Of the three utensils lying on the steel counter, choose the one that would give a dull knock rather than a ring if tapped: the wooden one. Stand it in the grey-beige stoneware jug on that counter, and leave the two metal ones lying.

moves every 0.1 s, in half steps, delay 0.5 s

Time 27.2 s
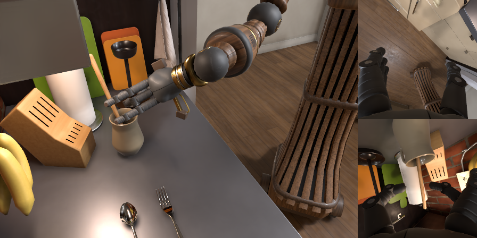C539 R471599396417551522463479409046t500467629i523602629m500531630r477602629e565576457 L662595319471595492417479551126t500576645i523426647m500426647r477426647e705575397

R508492500
hold
R500500500
hold
hold
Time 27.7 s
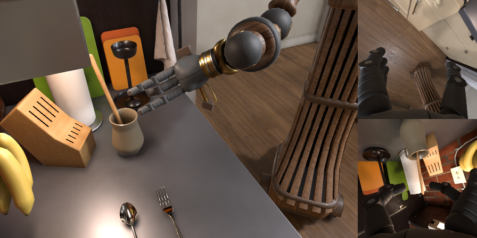C539 R483591393417551522463479409046t500467629i523602629m500531630r477602629e570578455 L661595318471595492417479552126t500576645i523426647m500426647r477426647e704575397

hold
hold
R502498502
hold
R500498502 L500498500
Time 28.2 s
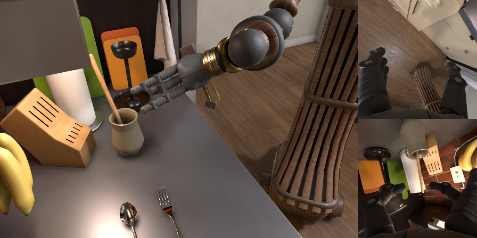C539 R484590393417551523463479410046t500467629i523602629m500531630r477602629e570578454 L661595319471595492417479552126t500576645i523426647m500426647r477426647e704575397

R501500496 L503500496
R501500494
hold
hold
hold
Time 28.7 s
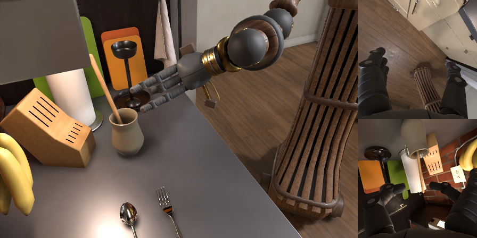C539 R483590394417551523463479410046t500467629i523602629m500531630r477602629e570578455 L661595319471595492417479552126t500576645i523426647m500426647r477426647e704575397

hold
hold
hold
R499500504 L498500502
R497500505 L494500501
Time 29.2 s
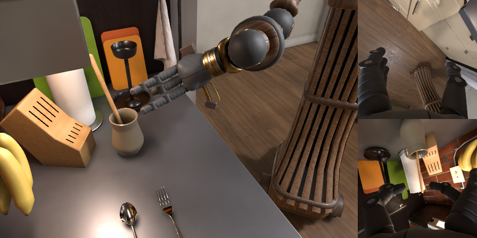C539 R484590392417551523463479409046t500467629i523602629m500531630r477602629e570578454 L661595318471595492417479552126t500576645i523426647m500426647r477426647e704575397

R497500504
hold
hold
hold
R502498498 L504498501
hold
hold
hold
L500500500
done
